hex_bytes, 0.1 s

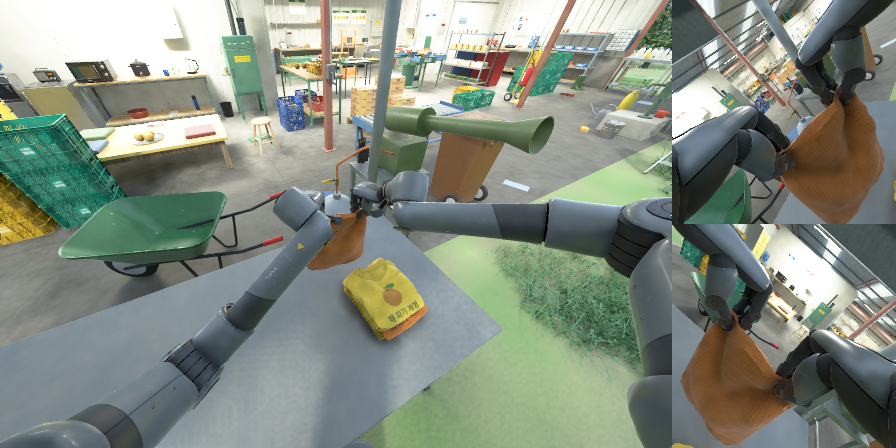R 64 440 549, -17 96 22, -57 -28 77, 2, tips 16 33 124, 24 51 125, 6 52 125, -13 48 121. L -54 441 517, 3 96 28, -9 28 -96, 2, tips 17 -37 123, 24 -56 125, 6 -55 125, -13 -49 122. Base. Head 0 42. Camera 760, 0 67 74, 100 0 0

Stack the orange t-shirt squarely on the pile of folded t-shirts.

77F7F080580281F79BFFF8008008008008008008008008008008008008837CE8097FC7E0798FFF800800800800800800800800800800800800800800800800800
